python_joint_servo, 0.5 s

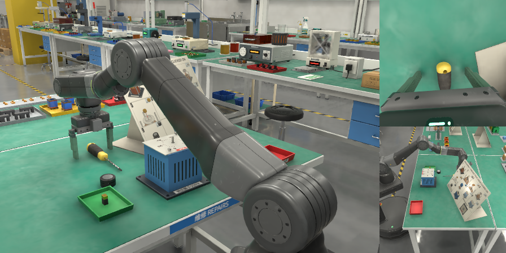R joints 29 69 30 0 81 4, 669 -415 15, 0 0 -100, -55 -84 0, 110. Torso joints 347. Base. Camera 86 553 469, 25 -91 -32, -96 -26 1
arm.servo_j([0.509, 1.210, 0.520, 0.000, 1.412, 0.071])
arm.gripper.move(0.110)
torso.move(0.347)
base.move(0.000, 0.000, 0.000)

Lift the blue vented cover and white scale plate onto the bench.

arm.servo_j([0.509, 1.187, 0.517, 0.000, 1.439, 0.053])
